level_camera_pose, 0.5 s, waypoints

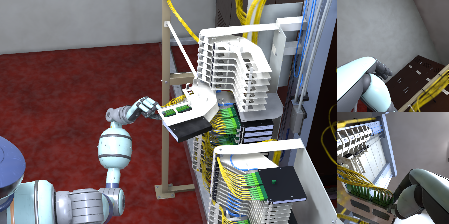R -9 1250 1433, 79 3 -61, 3 -100 -2, 0, tips 15 43 124, 16 61 125, 6 45 63, -10 43 56. L -632 1139 1426, 93 -5 36, 36 20 -91, 96, tips 15 12 123, 21 -106 124, 4 -106 125, -13 -107 122. Camera 2306, 1 65 76, 100 -1 0
R498812608579503439503400498000t500500500i500500500m500500500r500500500 L342785607593495536536520409096t500500500i500500500m500500500r500500500

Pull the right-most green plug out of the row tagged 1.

R498813608579503439503400498000t508546466i510456469
